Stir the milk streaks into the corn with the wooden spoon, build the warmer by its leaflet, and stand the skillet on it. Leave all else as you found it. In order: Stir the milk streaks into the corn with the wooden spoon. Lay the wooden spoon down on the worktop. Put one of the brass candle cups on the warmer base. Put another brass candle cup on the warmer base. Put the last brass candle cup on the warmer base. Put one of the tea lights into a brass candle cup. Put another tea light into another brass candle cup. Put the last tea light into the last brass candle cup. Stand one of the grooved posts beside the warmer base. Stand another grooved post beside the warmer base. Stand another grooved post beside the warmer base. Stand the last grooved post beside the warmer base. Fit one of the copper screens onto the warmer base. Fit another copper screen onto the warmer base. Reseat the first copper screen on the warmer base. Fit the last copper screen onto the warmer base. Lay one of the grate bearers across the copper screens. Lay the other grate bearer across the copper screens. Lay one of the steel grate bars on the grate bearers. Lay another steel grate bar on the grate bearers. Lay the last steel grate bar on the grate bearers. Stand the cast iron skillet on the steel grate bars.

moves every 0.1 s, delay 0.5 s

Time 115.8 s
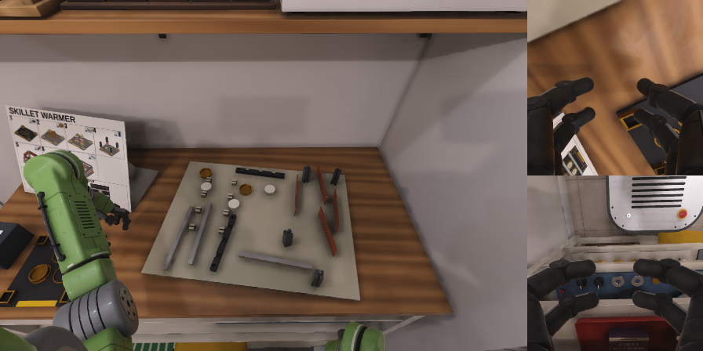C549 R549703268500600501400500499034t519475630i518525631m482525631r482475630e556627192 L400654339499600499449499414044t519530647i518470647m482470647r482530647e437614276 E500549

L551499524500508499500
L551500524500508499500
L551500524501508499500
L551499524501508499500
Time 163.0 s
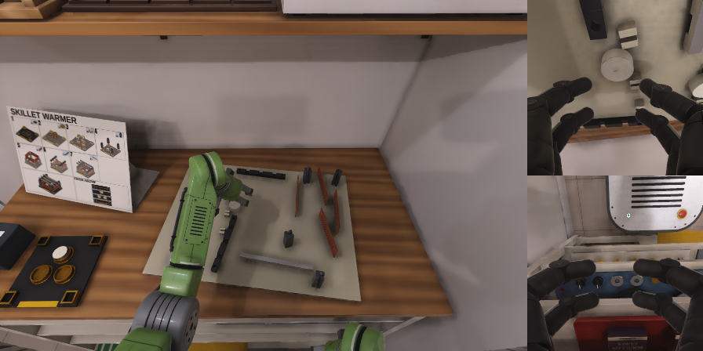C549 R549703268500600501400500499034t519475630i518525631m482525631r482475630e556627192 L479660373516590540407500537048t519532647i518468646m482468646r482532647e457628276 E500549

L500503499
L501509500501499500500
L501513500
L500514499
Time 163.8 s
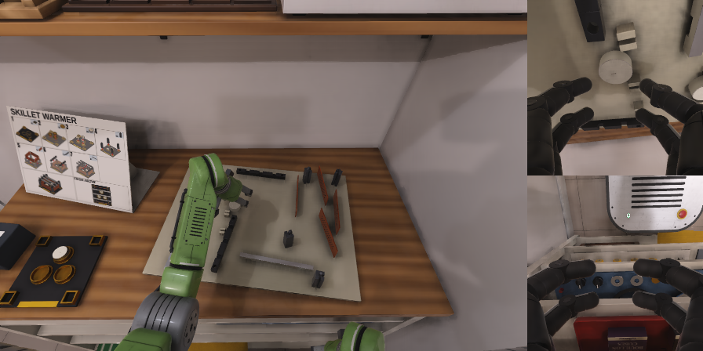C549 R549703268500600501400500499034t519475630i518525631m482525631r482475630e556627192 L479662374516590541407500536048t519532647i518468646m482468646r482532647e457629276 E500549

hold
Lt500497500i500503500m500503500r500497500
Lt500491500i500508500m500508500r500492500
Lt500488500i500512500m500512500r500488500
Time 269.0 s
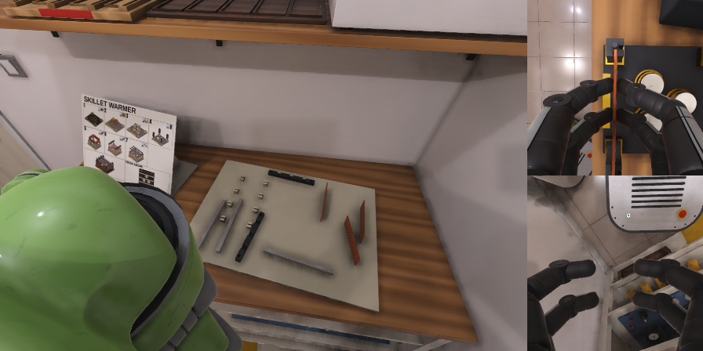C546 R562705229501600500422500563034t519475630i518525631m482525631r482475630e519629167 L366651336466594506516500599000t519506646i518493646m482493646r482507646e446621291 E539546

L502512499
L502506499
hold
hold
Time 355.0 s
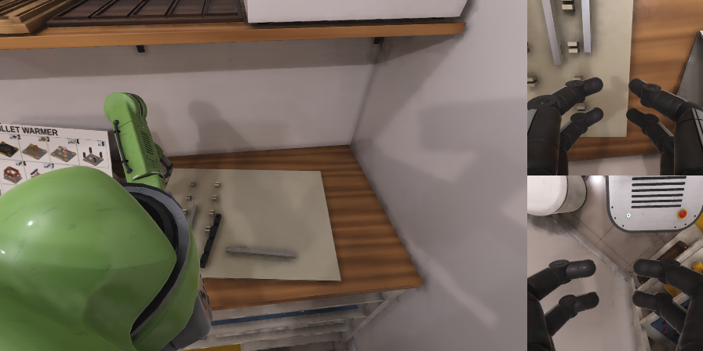C546 R561705229501600500422500563034t519475630i518525631m482525631r482475630e518629166 L421642390500600500400500506026t518521647i518479647m482479646r482521647e452602322 E539546

L551501485500503499500e520502483
L549505482500502499500
L544512481500502500500
L533516484499502500500
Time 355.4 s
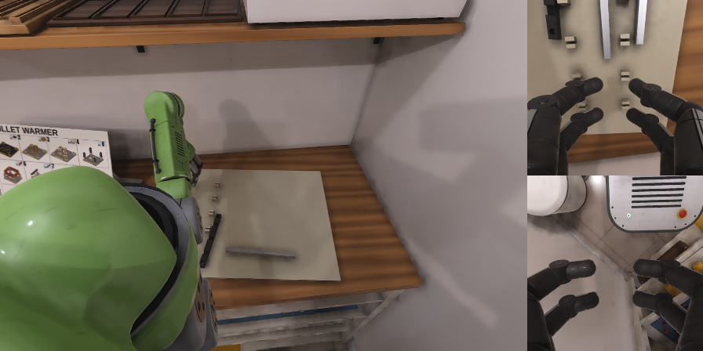C546 R561705229501600500422500563034t519475630i518525631m482525631r482475630e518629166 L444643390499600500401499510026t518521647i518479647m482479646r482521647e462602317 E539546

L521516488499502499500
L510511494
hold
hold
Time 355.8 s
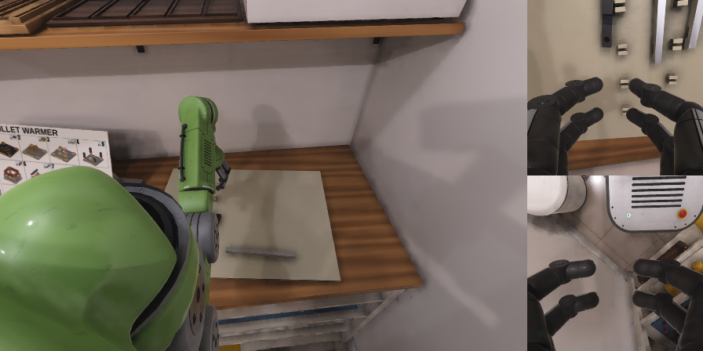C546 R561705229501600500422500563034t519475630i518525631m482525631r482475630e518629166 L466644384500600501401499514026t518521647i518479647m482479646r482521647e470605309 E539546

hold
hold
hold
hold
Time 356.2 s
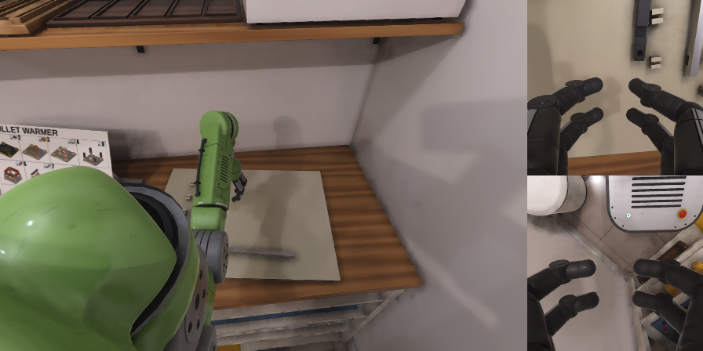C546 R561705229501600500422500563034t519475630i518525631m482525631r482475630e518629166 L474650380500600500401500516026t518521647i518479647m482479646r482521647e472609307 E539546

L499499498
hold
hold
hold
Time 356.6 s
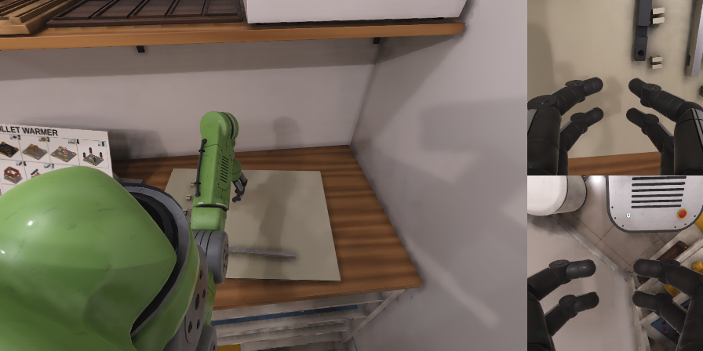C546 R561705229501600500422500563034t519475630i518525631m482525631r482475630e518629166 L474650380500600500401500516026t518521647i518479647m482479646r482521647e472609307 E539546

B496499500
B486495500
B472491501
B459487501
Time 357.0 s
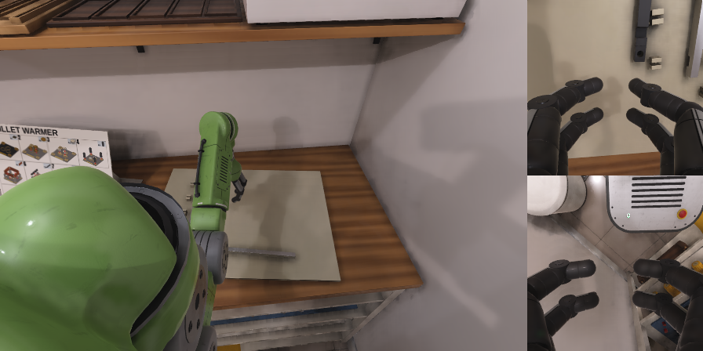C546 R561705229501600500422500563034t519475630i518525631m482525631r482475630e518629166 L474650380500600500401500516026t518521647i518479647m482479646r482521647e472609306 E539546

B449484501
B445482501
B448483501
B455486501
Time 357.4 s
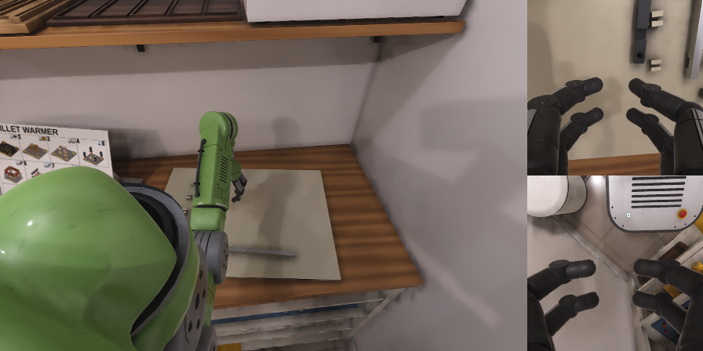C546 R561705228500600500422501563034t519475630i518525631m482525631r482475630e517628162 L473651379500600499401500516026t518521647i518479647m482479646r482521647e470608301 E539546

B466489501
B481494500
hold
hold
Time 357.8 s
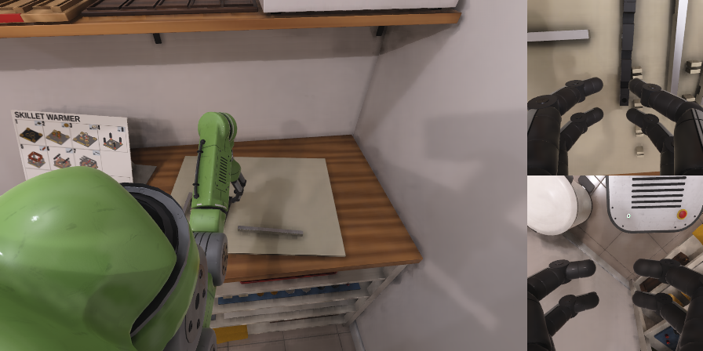C545 R561705229501600501422500563034t519475630i518525631m482525631r482475630e518629165 L474649380500600500401500516026t518521647i518479647m482479646r482521647e472609305 E539546

hold
hold
hold
hold
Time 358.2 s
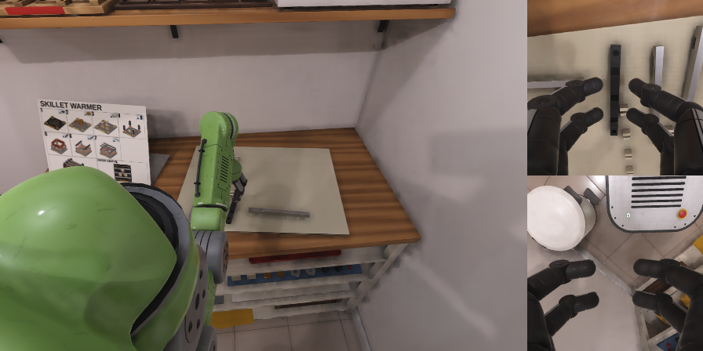C545 R562705231501600501422500563034t519475630i518525631m482525631r482475630e519629169 L474649381500600500401500516026t518521647i518479647m482479646r482521647e473609309 E539546

hold
hold
hold
L500516501
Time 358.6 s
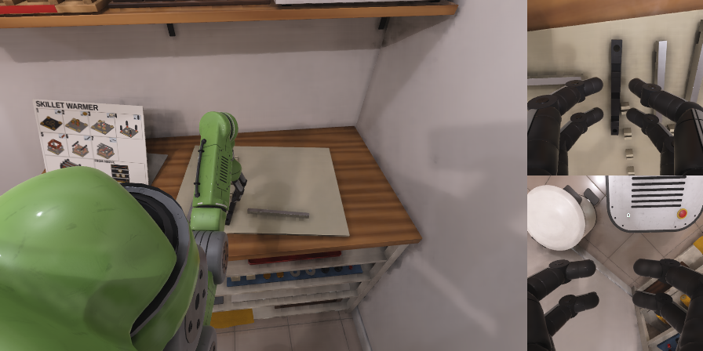C546 R561705229501600500422500563034t519475630i518525631m482525631r482475630e518629165 L474650380500600499401500516026t518521647i518479647m482479646r482521647e472609305 E539546

L500529500
L499528500
L499519500
L500509499501499500500
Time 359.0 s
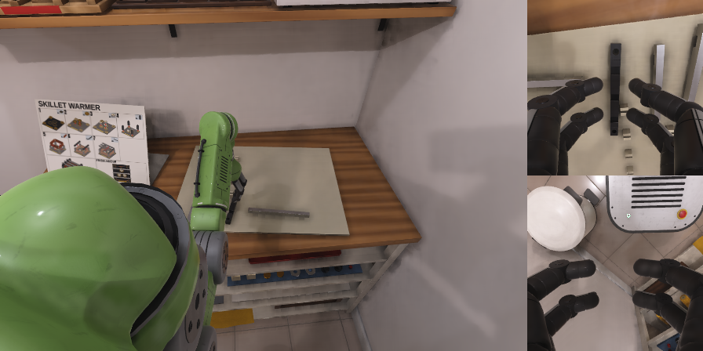C546 R561705229501600500422500563034t519475630i518525631m482525631r482475630e518629167 L474650380500600500401500516026t518521647i518479647m482479646r482521647e472609307 E539546

hold
L501500499
hold
L500501501
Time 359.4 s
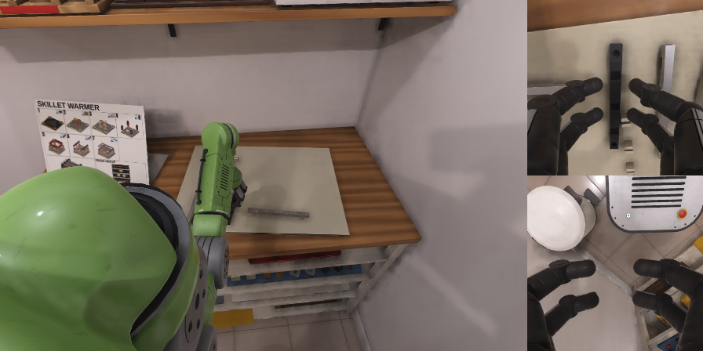C546 R561705229501600500422500563034t519475630i518525631m482525631r482475630e518629166 L474660380500600499401500516026t518521647i518479647m482479646r482521647e472615306 E539546

L501508507
L502515512
L502518510
L501518505500500500500
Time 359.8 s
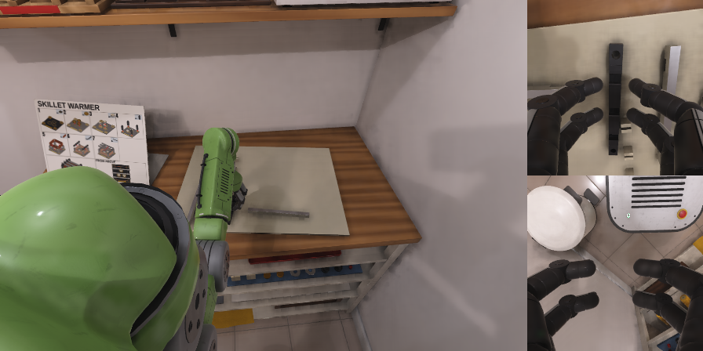C546 R561705229501600500422500563034t519475630i518525631m482525631r482475630e518629166 L474662381500600500401500516026t518521647i518479647m482479646r482521647e472616305 E539546

L501512501
L500505499
hold
L500501499i500499500
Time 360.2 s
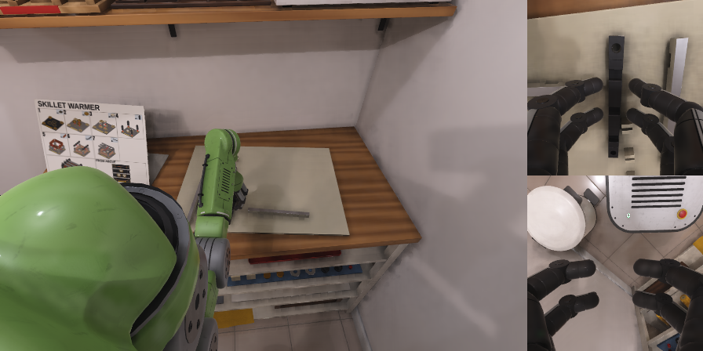C546 R561705229501600500422500563034t519475630i518525631m482525631r482475630e518629166 L474666384500600500401500516026t518521647i518479647m482479646r482521647e472618309 E539546

hold
Lt500495500i500505500m500504500r500495500
hold
Lt500495500m500504500
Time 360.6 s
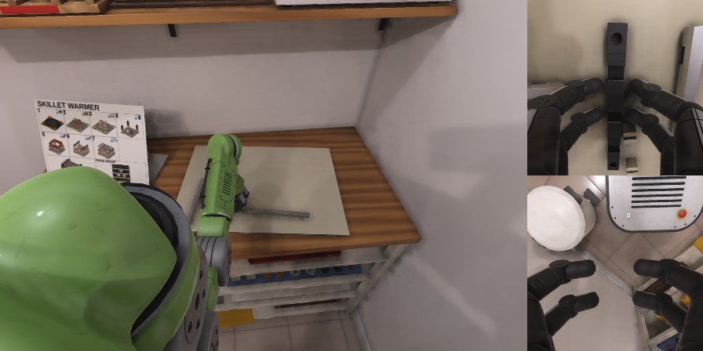C546 R561705229501600500422500563034t519475630i518525631m482525631r482475630e518629166 L474671385500600500401500516025t518521647i518480647m482479646r482521647e472620309 E539546

Lt500495500i500505500m500504500r500495500
Lt500495500i500505500m500504500r500495500
Lt500499500i500505500m500504500r500495500
Lt500498500i500501500m500501500r500499500
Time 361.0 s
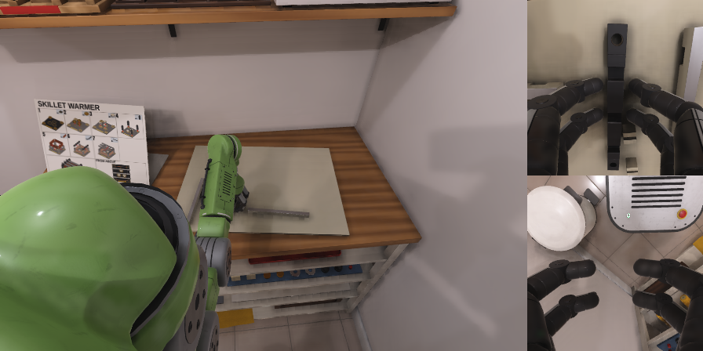C546 R561705229501600500422500563034t519475630i518525631m482525631r482475630e518629167 L474671385500600500401500516022t518519647i518481647m482481646r482519647e472620309 E539546

Lt500490496i500513495m500512495r500488495
Lt500482492i500524488m500523489r500476488
Lt500476488i500532482m500531483r500468482
Lt500477488r500470483
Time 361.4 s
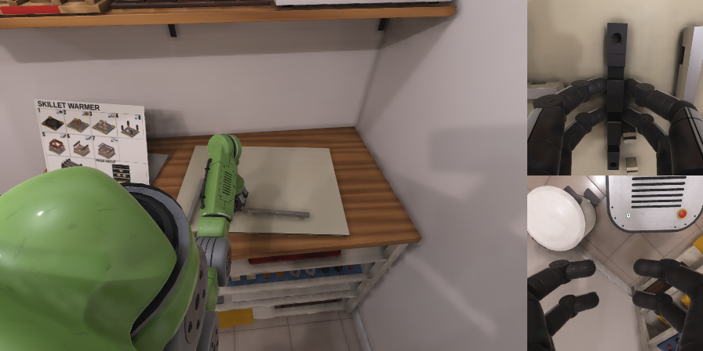C546 R561705229501600500422500563034t519475630i518525631m482525631r482475630e518629167 L474671385500600500401500516014t518514647i518485647m482485647r482515647e472620309 E539546

Lm500529484
L500498499i500531482r500471484
L500494499
L500488499
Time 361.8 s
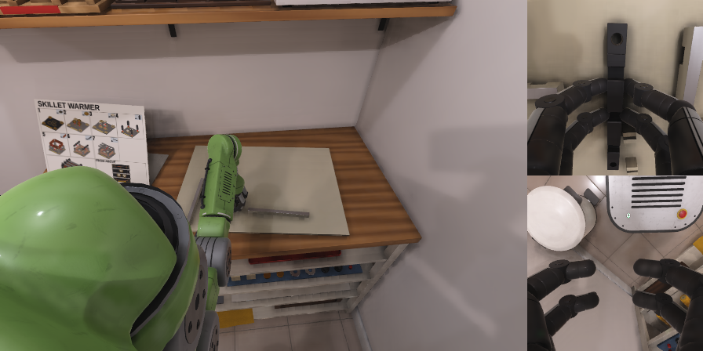C546 R561705229501600500422500563034t519475630i518525631m482525631r482475630e518629166 L474671385500600500401500516010t518513647i518487646m482487646r482513646e472620309 E539546

L500484499i500532482m500525487r500475487
L500484499
hold
hold
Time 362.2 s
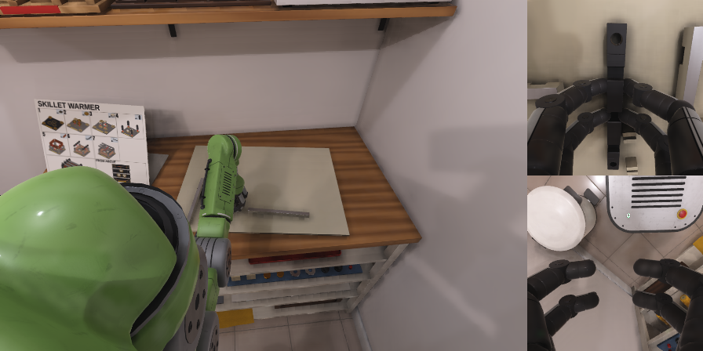C546 R561705229501600500422500563034t519475630i518525631m482525631r482475630e518629166 L474670385500600500401500516010t519513647i518487646m482490644r482510644e472619309 E539546

hold
L494484498
L485471496
L474464493500499500500
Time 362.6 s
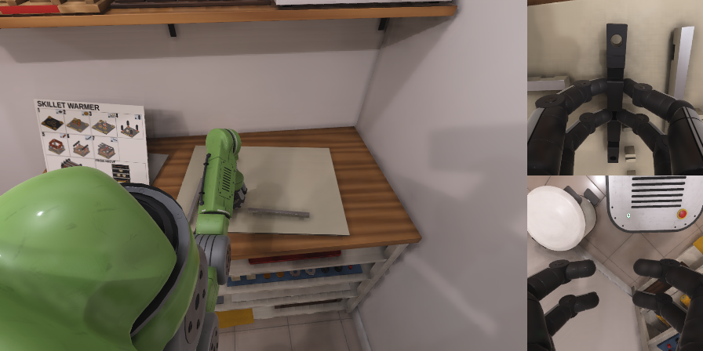C546 R561705229501600500422500563034t519475630i518525631m482525631r482475630e518629166 L474665385500600500401500516010t518512646i518487646m482490645r482509645e472617309 E539546

L465463490500498500500
L457467488500497500500
L453475488500497500500
L450485488500497500500
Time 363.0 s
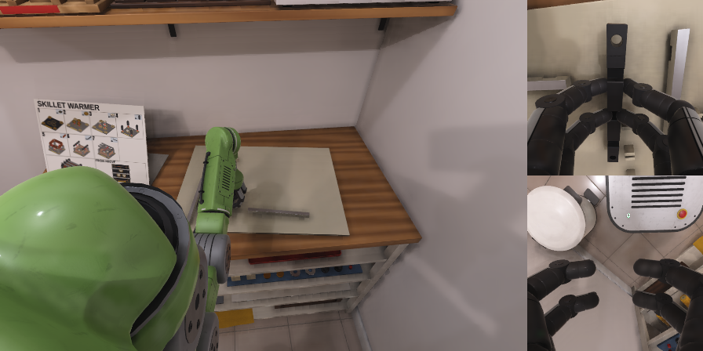C546 R561705229501600500422500563034t519475630i518525631m482525631r482475630e518629166 L472661384500600500401500516010t518512646i518487646m482490645r482509645e471614309 E539546

L448492487500497501500
L447497487500497501500
L447498487500497501500
L448498486500497501500e482495500
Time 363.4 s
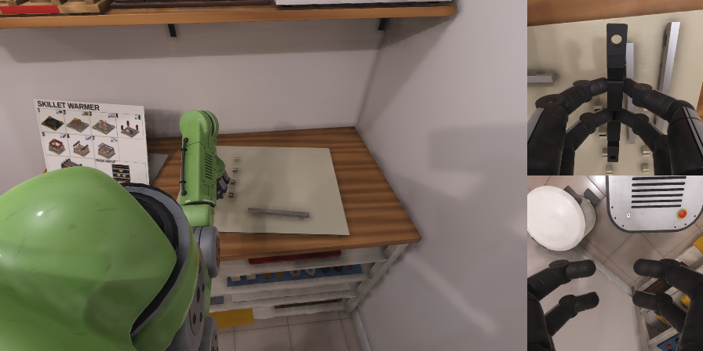C546 R561705229501600500422500563034t519475630i518525631m482525631r482475630e518629166 L457647381500600500401500512010t518512646i518487646m482490645r482509645e466606307 E539546

L448498486501497501500e481495500
L448498486501497501500e479495502
L448498487500497501500e478495504
L448498487500497501500t500477488i500532481r500476487e476495505
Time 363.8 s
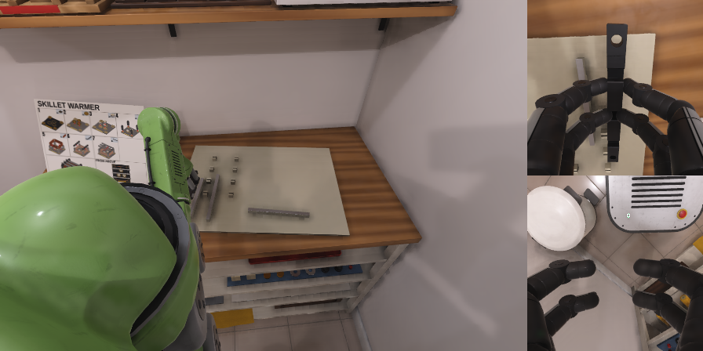C546 R561705229501600500422500563034t519475630i518525631m482525631r482475630e518629166 L434645376500600500400500508010t518512646i518487646m482490645r482509645e458604306 E539546

L449498487501497501500e475495504
L449498486501497501500e474493503
L448497486501497501500
L448497487501497501500
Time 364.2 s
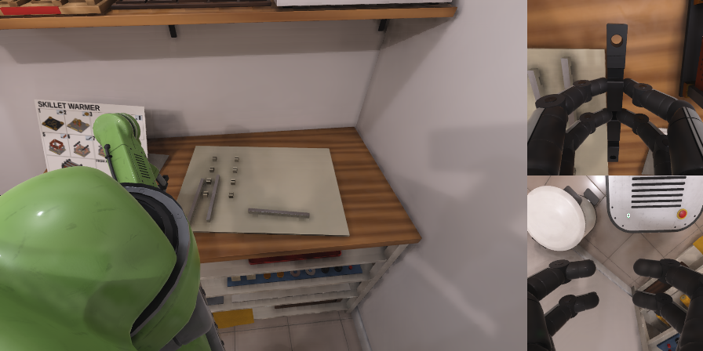C546 R561705229501600500422500563034t519475630i518525631m482525631r482475630e519629166 L411645370500600500400500503010t518512646i518487646m482490645r482509645e449603307 E539546

L448498487501497501500
L449498487501497501500
L449497487501497502500
L449497488501497502500
